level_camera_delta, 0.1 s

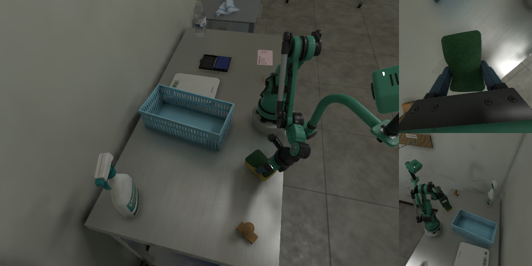R 185 709 395, -33 91 26, 76 9 64, 50. Camera 763, -4 80 60, 100 5 0

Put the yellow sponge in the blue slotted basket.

R484453516499507499499
